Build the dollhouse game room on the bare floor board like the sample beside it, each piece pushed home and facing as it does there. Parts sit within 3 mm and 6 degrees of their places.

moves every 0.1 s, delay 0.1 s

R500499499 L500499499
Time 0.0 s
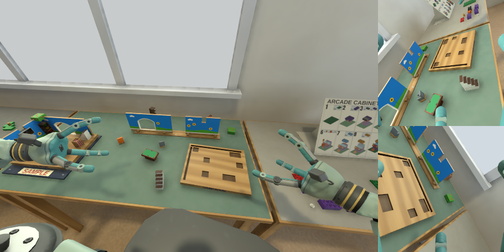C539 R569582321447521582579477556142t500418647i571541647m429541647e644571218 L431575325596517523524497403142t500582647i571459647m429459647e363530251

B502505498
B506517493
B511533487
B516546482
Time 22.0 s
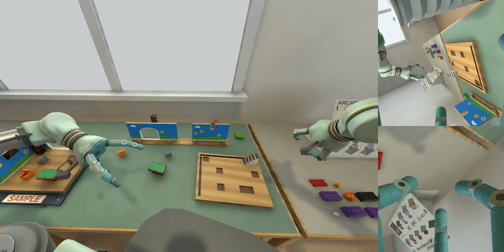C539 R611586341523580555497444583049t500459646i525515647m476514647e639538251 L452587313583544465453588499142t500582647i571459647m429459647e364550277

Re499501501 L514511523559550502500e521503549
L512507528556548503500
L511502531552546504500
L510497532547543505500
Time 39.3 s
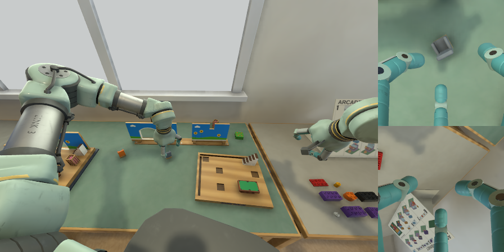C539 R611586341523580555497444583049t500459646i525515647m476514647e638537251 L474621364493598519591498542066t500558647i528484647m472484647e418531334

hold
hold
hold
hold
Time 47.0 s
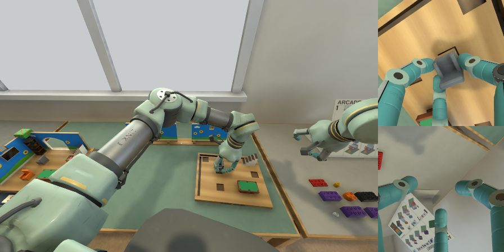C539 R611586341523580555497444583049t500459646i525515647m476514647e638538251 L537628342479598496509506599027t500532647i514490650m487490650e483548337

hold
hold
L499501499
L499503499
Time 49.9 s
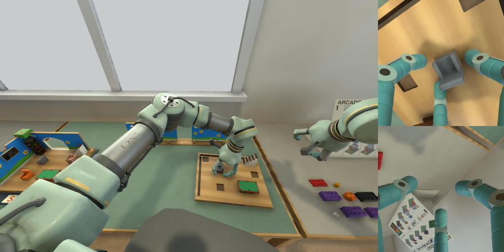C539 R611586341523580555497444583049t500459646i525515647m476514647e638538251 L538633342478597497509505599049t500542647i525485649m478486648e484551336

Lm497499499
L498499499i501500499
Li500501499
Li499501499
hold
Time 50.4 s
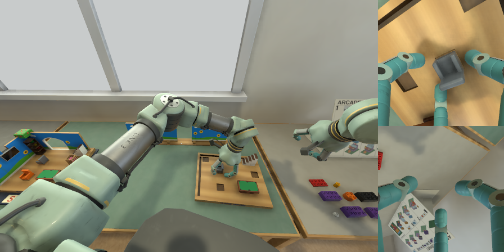C539 R611586341523580555497444583049t500459646i525515647m476514647e638538251 L537633342478597497509505599052t500542646i527485647m474485647e484551336

Li499500499
hold
L498498500
hold
L498498499
hold
L499494498
L500485498
L502472498501501500500
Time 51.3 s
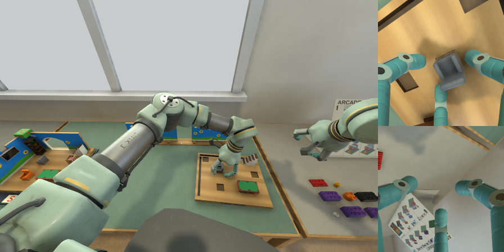C539 R611586341523580555497444583049t500459646i525515647m476514647e638538251 L537632342478597497509505599052t500542646i526485646m474485647e484551336

L504459498502503499500
L501451500505508498500
L495449504509514496500
L484454511512518496500
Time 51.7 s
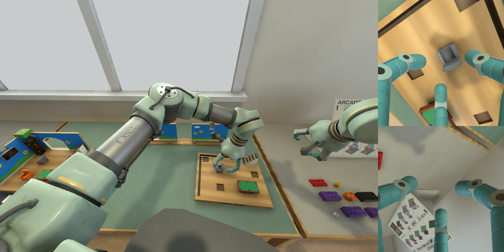C539 R611586341523580555497444583049t500459646i525515647m476514647e638538251 L538621342479598500513502599052t500542646i526485646m474485647e484544336

L472463519514521496500
L463472526515522497500
L457479531515523498500
L454483533515523499500
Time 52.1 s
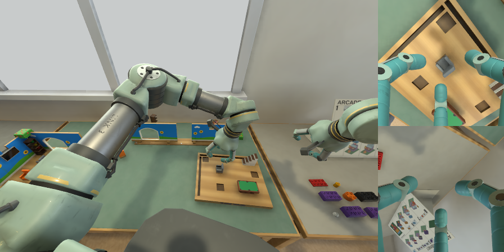C539 R611586341523580555497444583049t500459646i525515647m476514647e638538251 L531610348485597519534487593052t500542646i526485646m474485647e474532337

L452485534514523501500
L451486535514524502500
L449487536514524504500
L448487536513524505500
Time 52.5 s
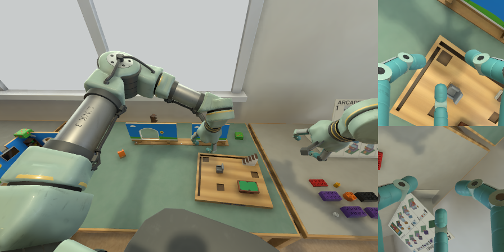C539 R611586341523580555497444583049t500459646i525515647m476514647e638538251 L517605359491593536556474579052t500542646i526485646m474485647e458525338

L447488537513523506500
L446488538512523507500
L445489539512523508500
L444489540512523509500
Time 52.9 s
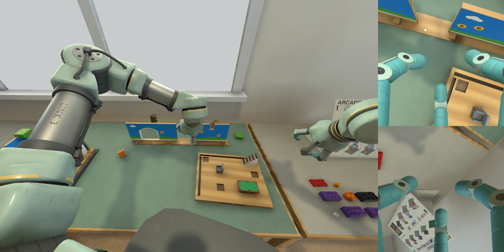C539 R611586341522580555497444583049t500459646i525515647m476514647e638538251 L501602372497587550575469559052t500542646i526485646m474485647e441521337

L444489541511523510500
L443489542510523511500
L442490543509523512500e447510484
L441490543508522513500e448518484
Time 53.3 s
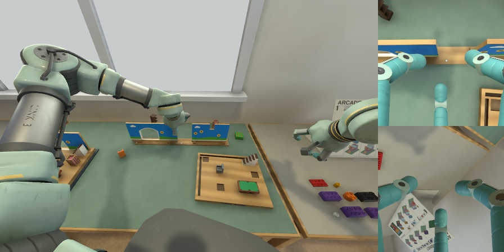C539 R611586341523580555497444583049t500459646i525515647m476514647e639538251 L485599385502580560590472535052t500542646i526485646m474485647e424521333

L441491544508522514500e453522485
L441491545507522515500e457524485
L441492545506522516500e464522486
L441494546504522517500e471523489
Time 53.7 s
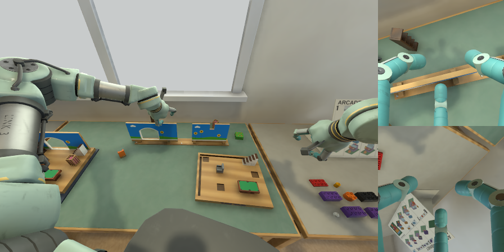C539 R611586341523580555497444583049t500459646i525515647m476514647e639538251 L467596399505576565598484511052t500542646i526485646m474485647e408526328

L441495546503522517500e479520492
L443500546502521518500e488519497
L446505546501521517500e496520502
L455515541500519516500e505523509
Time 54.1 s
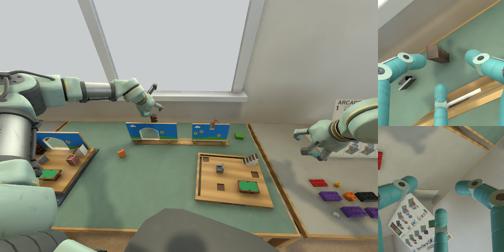C539 R611586341523580555497444583049t500459646i525515647m476514647e639538251 L450595414507575565599502488052t500542646i526485646m474485647e400532324

L468525534499516513500e512523513
L483532524499512510500
L494534516
L499527509
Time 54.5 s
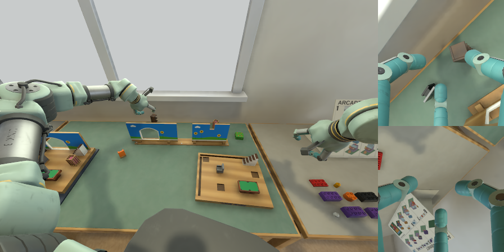C539 R611586341523580555497444583049t500459646i525515647m476514647e639538251 L440603424507577563595515471052t500542646i526485646m474485647e402539326

L501517504
hold
hold
hold
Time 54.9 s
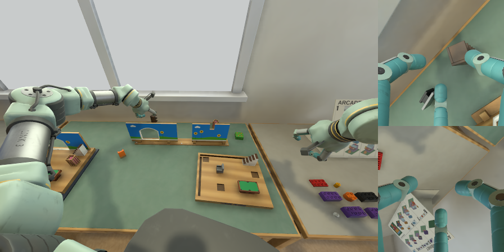C539 R611586341523580555497444583049t500459646i525515647m476514647e639538250 L440609426507577563594516470052t500542646i526485646m474485647e404543329

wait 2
L501498498
hold
L502498497
L501498498
L501498498
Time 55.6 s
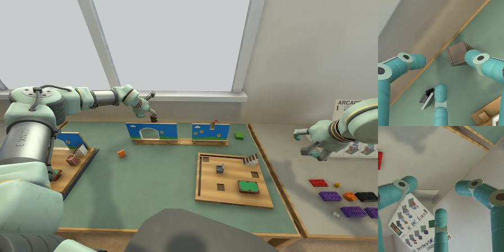C539 R611586341523580555497444583049t500459646i525515647m476514647e639538251 L440609426507577563594517470052t500542646i526485646m474485647e404543329

hold
hold
Lt500505500i492505500m508505500
hold
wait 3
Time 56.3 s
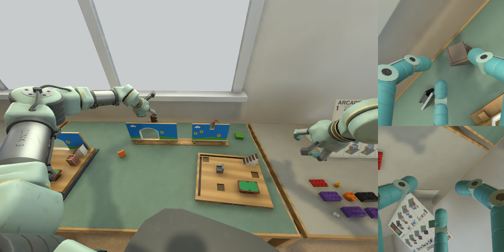C539 R611586341523580555497444583049t500459646i525515647m476514647e639538251 L440609426507577563594517470044t500546646i519489647m481489647e404543329

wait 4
L501504501
L503511503
L504519505
L505523506
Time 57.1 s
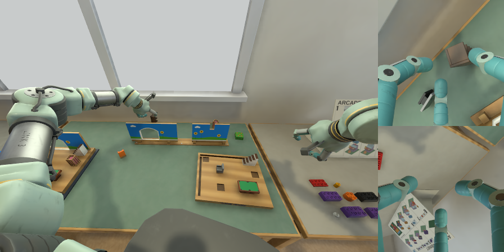C539 R611586341523580555497444583049t500459646i525515647m476514647e639538251 L440611427507577563594516470043t500546646i518490646m482489647e405543329

L506522507
L505520506
L504516505
L503513503500499500500
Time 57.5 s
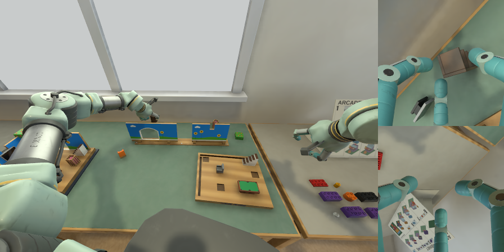C539 R611586341523580555497444583049t500459646i525515647m476514647e639538250 L442618429507577563594516470043t500546646i518490646m482489647e408548331

hold
L502503500
hold
hold
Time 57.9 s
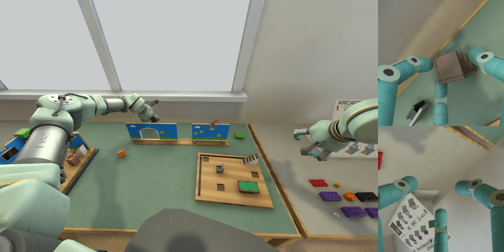C539 R611586341523580555497444583049t500459646i525515647m476514647e639538250 L442621430506577563594516471043t500546646i518490646m482489647e411550333

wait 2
Lt500493501i497502501m503502501
hold
Lt500493500
Lt500492499i497502500m503502500
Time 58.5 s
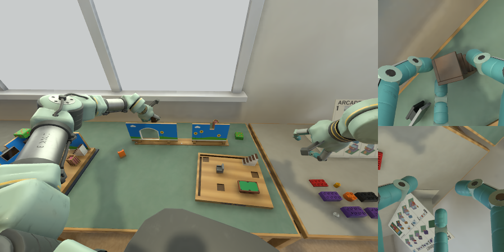C539 R611586341523580555497444583049t500459646i525515647m476514647e639538250 L443621430506577563594516471037t500541647i516491647m483490648e411550333

Lt500492499i497502500m503502500
Lt500493500i497502500m503502500
Lt500494500i497502500m503502500
Lt500494500
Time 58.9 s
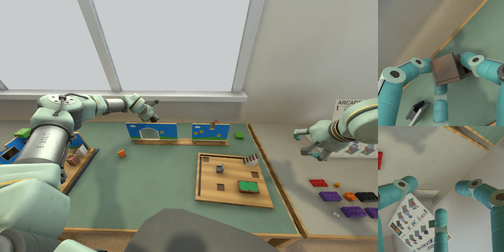C539 R611586341523580555497444583049t500459646i525515647m476514647e639538251 L443621430506577563594516471029t500535647i514491648m486491648e411550333

Lt500492499i498503500m502503500
Lt500491498i498504500m502504500
Lt500489497i499506500m502505500
Lt500488497i498507499m502506499
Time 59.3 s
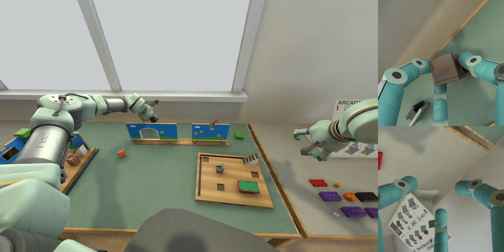C539 R611586341523580555497444583049t500459646i525515647m476514647e639538251 L443621430506577563594516471028t500534648i513491649m487491649e411550333

hold
hold
L500492499t500497498
L500485499t500494497
L500477499t500493497
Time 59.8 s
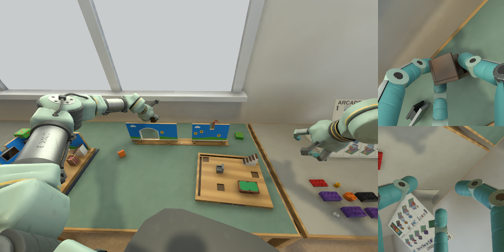C539 R611586341523580555497444583049t500459646i525515647m476514647e639538251 L443621430506577563594516471028t500533648i513491650m487491650e411550333

L500473498t500488497
L500478498
Lt500489497
hold
